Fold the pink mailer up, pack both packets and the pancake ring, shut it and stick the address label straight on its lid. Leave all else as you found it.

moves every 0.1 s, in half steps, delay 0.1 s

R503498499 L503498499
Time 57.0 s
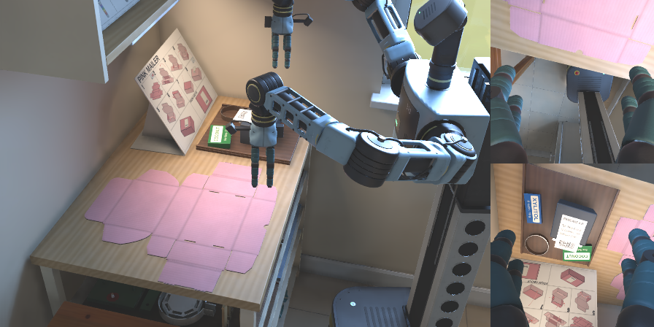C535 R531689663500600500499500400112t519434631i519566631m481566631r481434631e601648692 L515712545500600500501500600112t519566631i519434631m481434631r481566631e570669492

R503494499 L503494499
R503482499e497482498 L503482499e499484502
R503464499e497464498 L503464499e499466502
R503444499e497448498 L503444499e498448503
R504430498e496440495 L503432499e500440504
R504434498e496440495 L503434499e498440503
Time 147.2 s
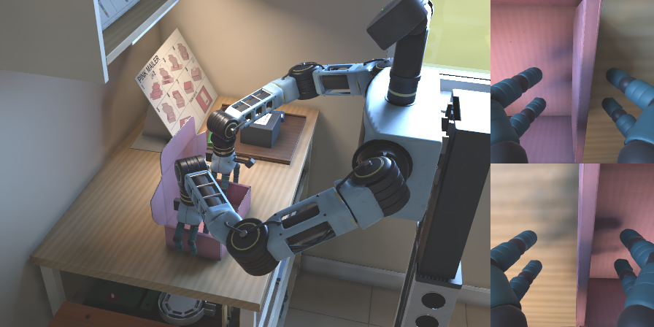C535 R490753581501600502469502405082t519457629i519555630m481556630r481457629e551689628 L472753525500600499468498405065t519541628i519460628m481460628r481544629e510699458

R528434561497464501500m500489499 L513394435504534498500t500502501r500499500
R530458572498456499500i500495499 L513410420501544498500
R533476578501452498500 L513422416499548497500
R535480579501450498500 L513428420498550499500
R536484580500450500500 L512432434498552499500e508456446
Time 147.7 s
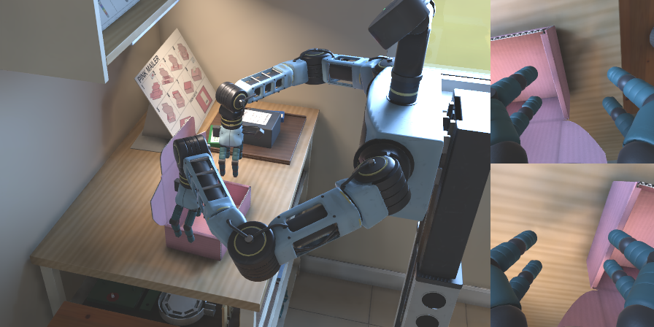C535 R496741593499600500495500400070t519457629i519544629m481544629r481457629e560684638 L474733512500600501446501416069t519543629i519457629m481457629r481543629e511691444

R535484582501450498500 L508436446498552499500e505454458
R533488583501450498500 L503440462500552500500e500454474
R527488584502448497500 L500444474501550498500e497454482
R524490584502448497500 L497448486501550498500e494454491
R522490585503450495500 L494450494500550500500e491456499
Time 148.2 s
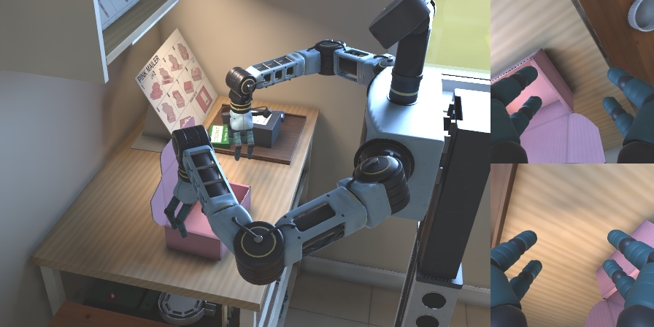C535 R502738609500600500530500404070t519457629i519543629m481543629r481457629e571681645 L475721503500600501420501440069t519543629i519457629m481457629r481543629e512682437

R519492586503450495500 L493452500500550500500e490462508
R514492585504450493500 L493454503500550500500e490460508
R512494586504450493500 L493454503500550500500e490464512
R506496587505450492500 L495460504500544500500e492464509
R503496588505450492500 L496472502500530500500e494480510
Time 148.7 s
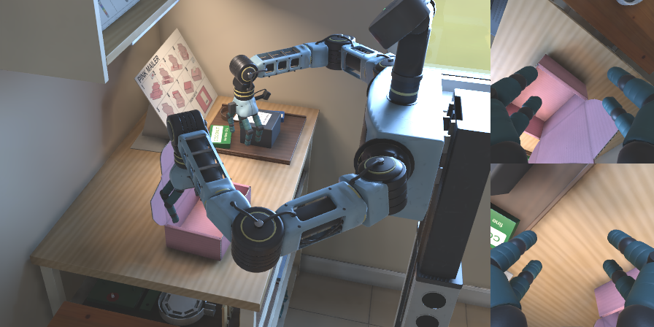C535 R504737627504600503560500420070t519457629i519543629m481543629r481457629e576678648 L474711503501600501405501470069t519543629i519457629m481457629r481543629e510675439

R501498588508452491500 Le496488507
R498500589508452491500
R495500589508452491500
R493500588508450491500
R493500588509452489500
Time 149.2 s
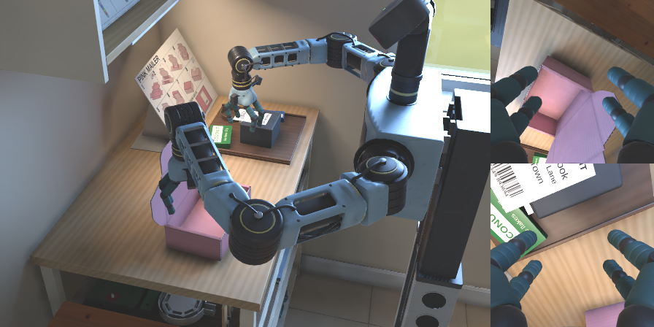C535 R504737645508599508583498444070t519457629i519543629m481543629r481457629e576677648 L473709504501600501402501480069t519543629i519457629m481457629r481543629e510673439

R493500581508456491500
R495500568507462493500
R498498544
R500498522504486498500
hold
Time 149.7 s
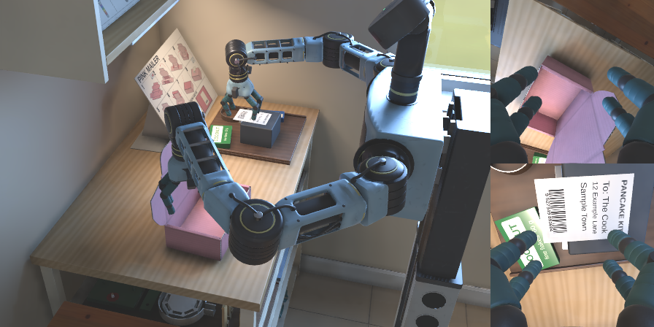C535 R502737658511598514594495467070t519457629i519543629m481543629r481457629e573677647 L473709504501600501402501480069t519543629i519457629m481457629r481543629e510673439

hold
hold
R501500498502500501500
hold
hold
hold
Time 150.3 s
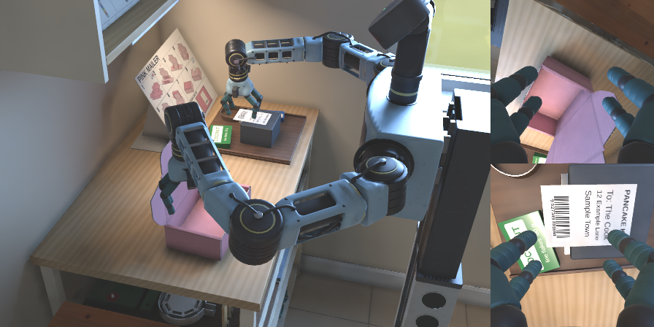C535 R502737659510598516595495469070t519457629i519543629m481543629r481457629e573677647 L473709504501600501402501479069t519543629i519457629m481457629r481543629e510673439

hold
R506498499
L502500497
R506498499
hold
R504498498
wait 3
Rt500497501i500503501m500503501r500497501
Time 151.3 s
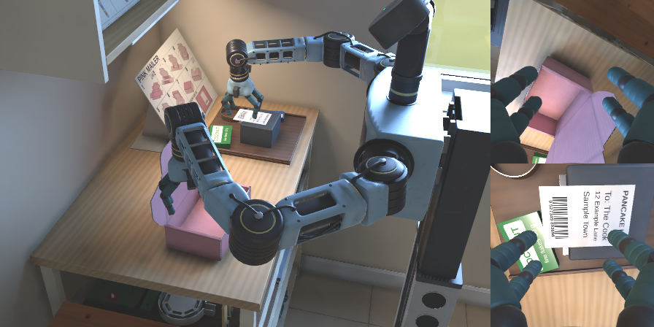C535 R503737659510598516595495469070t519457629i519543629m481543629r481457629e574677647 L473709504501600501402501479069t519543629i519457629m481457629r481543629e510673439

Rt500490503i500510503m500510503r500490503
Rt500483503i500517503m500517503r500483503
Rt500483501i500519501m500519501r500481501
Rt500487499m500514499r500486499
Rt500493499i500508499
hold
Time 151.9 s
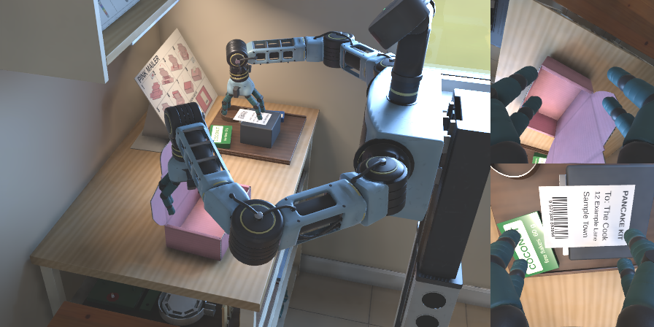C535 R503737659510598516595495469112t519436631i519564631m481564631r481436631e574677647 L473709504501600501402501479069t519543629i519457629m481457629r481543629e510673439

Ri500501500
hold
B499495509
B496485525
B494474543
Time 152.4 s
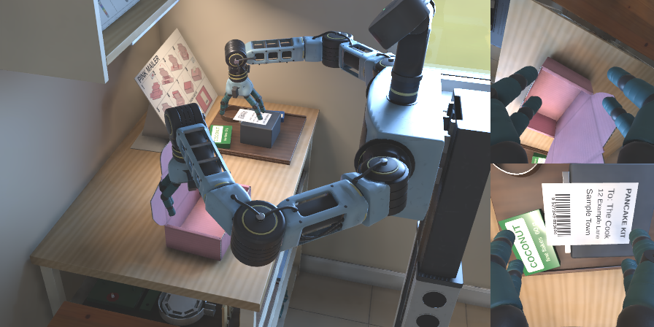C535 R499737658510598517596495472112t519434631i519566631m481566631r481435631e571677649 L474709501501600501403502476069t519543629i519457629m481457629r481543629e514673438

B492466555
B491462562
B492463561
L501500498 B493468552
B495477538
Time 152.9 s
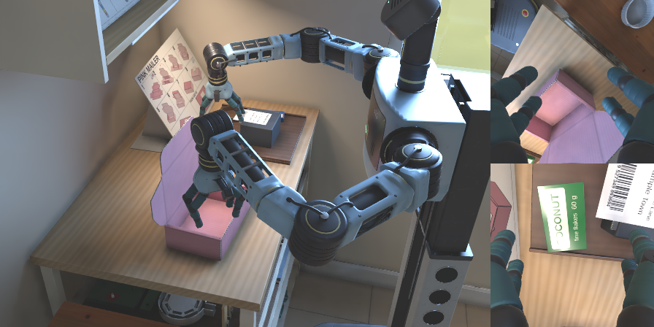C535 R483737652506598518599495491112t519434631i519566631m481566631r481435631e557677655 L489709494501600501409501458069t519543629i519457629m481457629r481543629e537673438

B497489520
hold
hold
hold
hold
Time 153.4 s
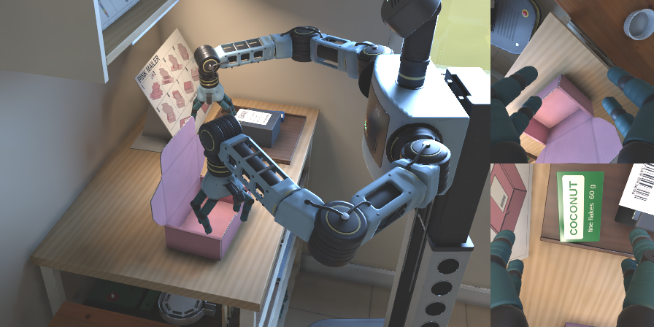C535 R478737649506598518600495496112t519434631i519566631m481566631r481435631e550677657 L492709491501600501412501453069t519543629i519457629m481457629r481543629e546673439

hold
hold
hold
hold
R505518503t500503501i500498501m500499501r500502501
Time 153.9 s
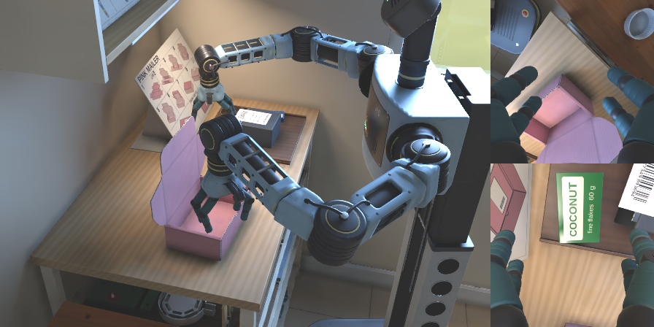C535 R479737649506598518600495496112t519434631i519566631m481566631r481435631e550677657 L493709491501600501412501453069t519543629i519457629m481457629r481543629e546673439

R510542511t500508503i500488504m500488504r500513504
R511570516t500504500i500496500m500497500r500503500
R511588519t500508502i500487503m500486503r500513503
R510592518t500517503i500472503m500472503r500528503
R508586517t500502500i500498500m500497500r500503500
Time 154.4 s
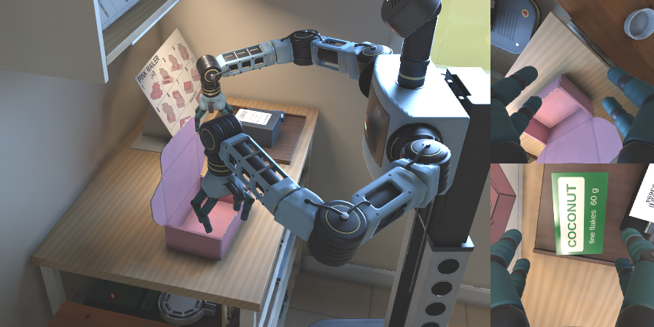C535 R480750652506598518600495496090t519445634i519552635m481551635r481449635e551681657 L493709491501600501412501453069t519543629i519457629m481457629r481543629e546673439

R507572514t500493497i500511496m500511496r500489496
R508556510i500518495
R506534506r500488497
hold
hold
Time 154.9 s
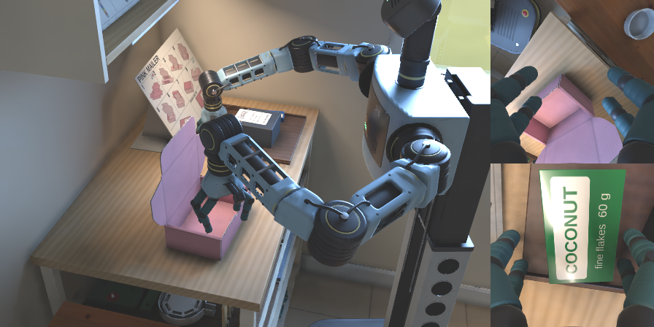C535 R481761654506598518600495496107t519438631i519561631m481561631r481439631e550685656 L493709491501600501412501453069t519543629i519457629m481457629r481543629e546673439

Rm500501500
R503500499
hold
Rt500505500i500495500m500494500r500504500
hold
Rt500505500i500495500r500505500
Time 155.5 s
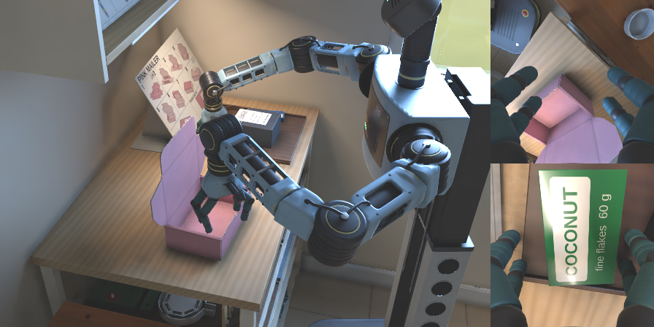C535 R481761654505598518600495496100t519442631i519559631m481558631r481440631e551685656 L493709491501600501412501453069t519543629i519457629m481457629r481543629e546673439

Rt500505500i500495500m500495500r500505500
Rt500505500i500495500m500495500r500505500
Rt500505500i500495500m500495500r500502500
Rt500505500i500495500m500495500r500501500
Rt500505500i500495500m500495500
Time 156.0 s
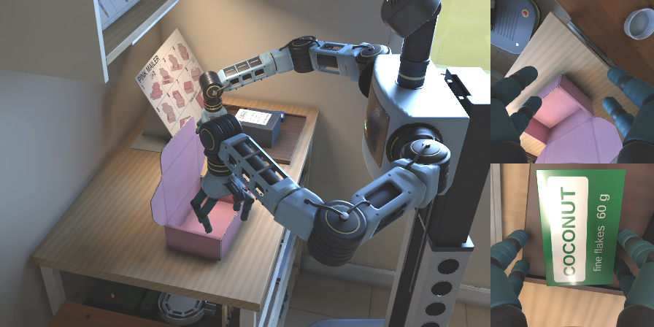C535 R481761654505598518600495496087t519449631i519552631m481552631r481442630e551685656 L492709491501600501412501453069t519543629i519457629m481457629r481543629e546673439

Rt500505500i500495500m500494500
Rt500505500i500495500m500495500r500501501
Rt500505500i500495500m500494500
Rt500505500i500495500m500494500
Rt500505500i500495500m500494500
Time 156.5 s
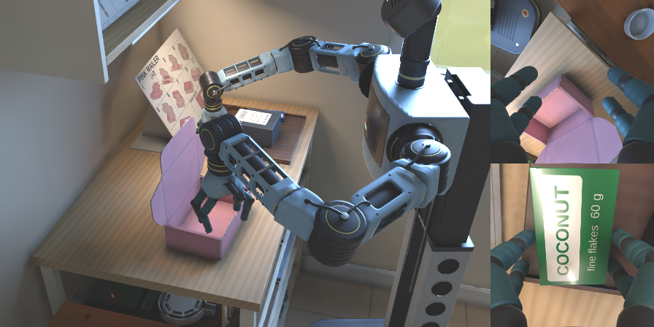C535 R481761654505598518600495496074t519456631i519546631m481545631r481441631e551685656 L493709491501600501412501453069t519543629i519457629m481457629r481543629e546673439

Rt500501500i500499500m500499500
Rt500507500i500490500m500491500r500511502
Rt500513499i500481499m500481499r500521502
R501494498t500518498i500474497m500474497r500529502
R500474493501500498500i500477498m500478497
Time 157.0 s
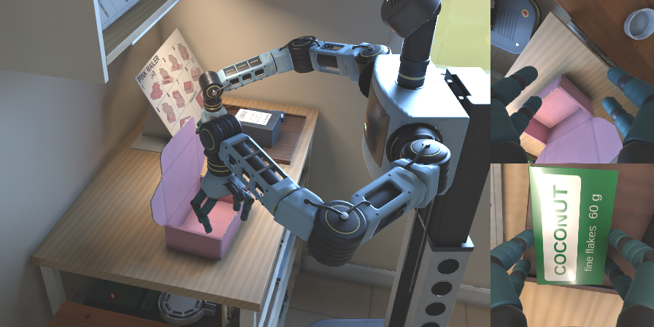C535 R480761654505598518600496496069t519456631i519541631m481539631r481444631e550685656 L492709491501600501412501453069t519543629i519457629m481457629r481543629e546673439

R498446489m500481498r500525502
R493410481i500481498m500483498r500519501
R488386474i500479497m500481497r500511500
R498382458497496501500
R516392441494490501500
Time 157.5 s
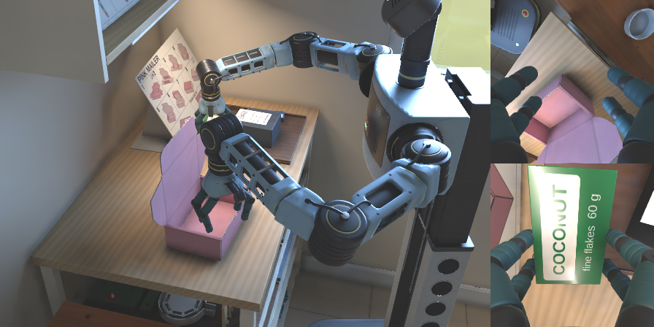C535 R479745651505598518600495496068t519456631i519541631m481538631r481453633e550680657 L493709491501600501412501453069t519543629i519457629m481457629r481543629e546673439

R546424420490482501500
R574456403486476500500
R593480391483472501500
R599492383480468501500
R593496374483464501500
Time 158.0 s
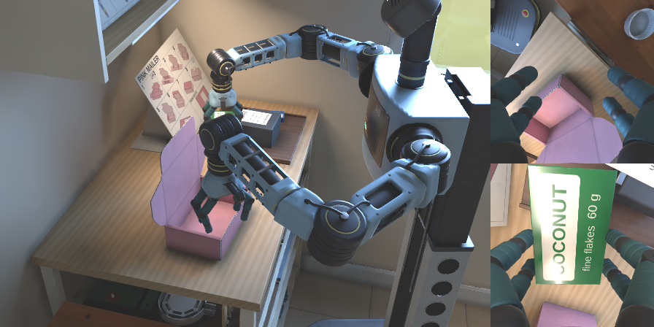C535 R491736633501599510599498512068t519456631i519541631m481538631r481453633e558677663 L493709491501600501412501453069t519543629i519457629m481457629r481543629e546673439

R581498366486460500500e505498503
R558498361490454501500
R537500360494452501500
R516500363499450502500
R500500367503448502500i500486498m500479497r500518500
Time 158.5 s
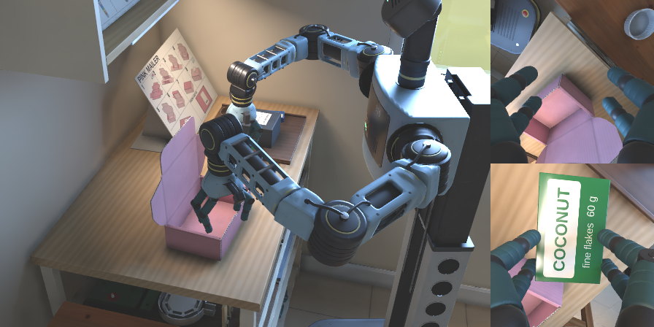C535 R501736609498600505593500538044t519468630i519528630m481537631r481452633e557677662 L493709491501600501412501453069t519543629i519457629m481457629r481543629e546673439

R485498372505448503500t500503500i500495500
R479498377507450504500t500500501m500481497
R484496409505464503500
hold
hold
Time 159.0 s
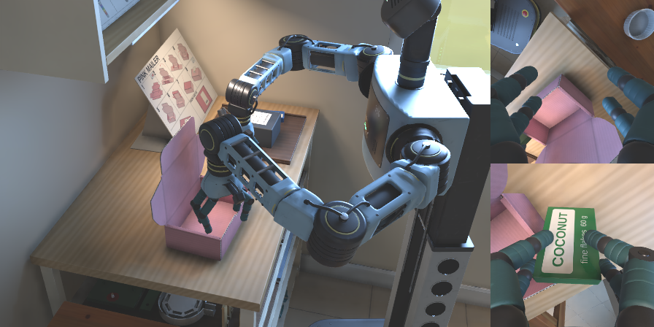C535 R498736585494600508576499565030t519474630i519520629m481537631r481452633e541680647 L492709491501600501412501453069t519543629i519457629m481457629r481543629e546673439

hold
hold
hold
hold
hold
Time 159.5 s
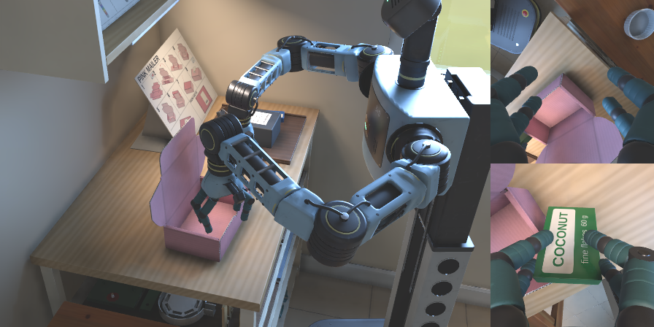C535 R498736585494600507575500566030t519474630i519520629m481536631r481452633e540680647 L493709491501600501412501453069t519543629i519457629m481457629r481543629e546673439

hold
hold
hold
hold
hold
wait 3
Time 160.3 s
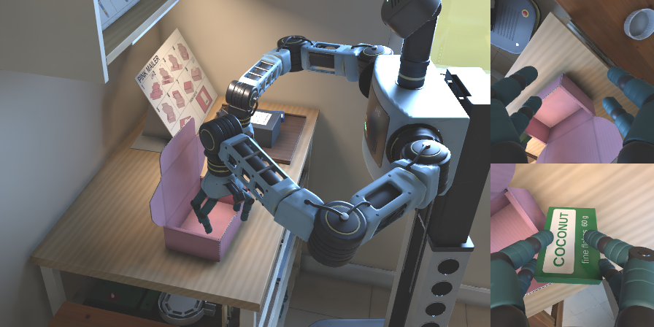C535 R498736585494600507575500566030t519474630i519520629m481535631r481453633e540680647 L493709491501600501412501453069t519543629i519457629m481457629r481543629e546673439

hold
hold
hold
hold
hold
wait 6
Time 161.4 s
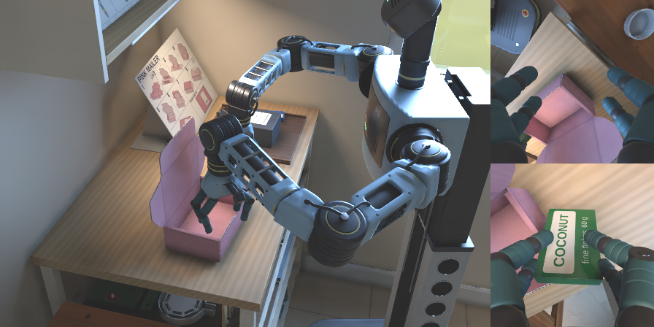C535 R498736585494600507575500566030t519474630i519520629m481535631r481453633e540680647 L493709491501600501412501453069t519543629i519457629m481457629r481543629e546673439

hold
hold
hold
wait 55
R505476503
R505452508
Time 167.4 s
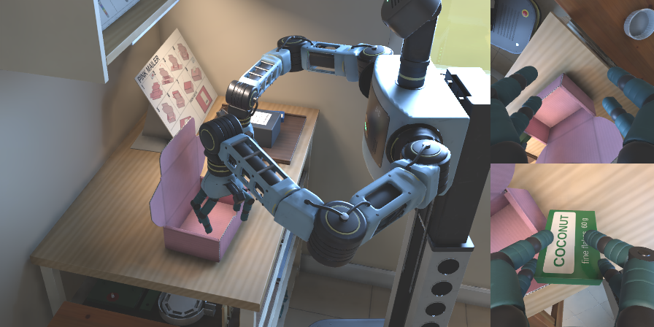C535 R498735585494600507575500566030t519474630i519520629m481535631r481453633e540680647 L493709491501600501412501453069t519543629i519457629m481457629r481543629e546673439

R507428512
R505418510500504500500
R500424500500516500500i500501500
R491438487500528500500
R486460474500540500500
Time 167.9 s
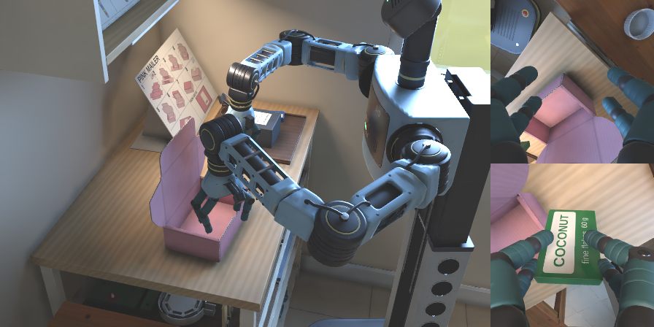C535 R498721586494600508579500561030t519474630i519520629m481535631r481453633e540675647 L493709491501600501412501453069t519543629i519457629m481457629r481543629e546673439

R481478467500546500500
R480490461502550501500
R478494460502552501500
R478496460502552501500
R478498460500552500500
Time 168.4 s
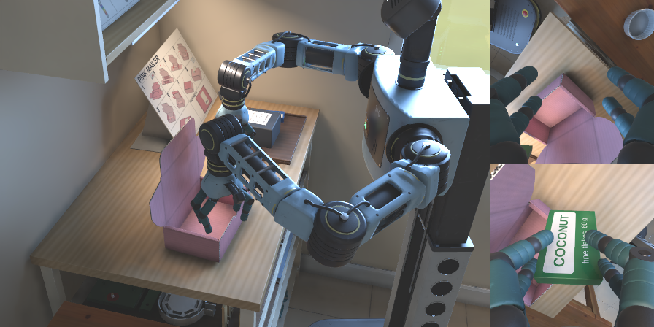C535 R494719579497599510595499532031t519474630i519520629m481535631r481453633e534674639 L493709491501600501412501453069t519543629i519457629m481457629r481543629e546673439

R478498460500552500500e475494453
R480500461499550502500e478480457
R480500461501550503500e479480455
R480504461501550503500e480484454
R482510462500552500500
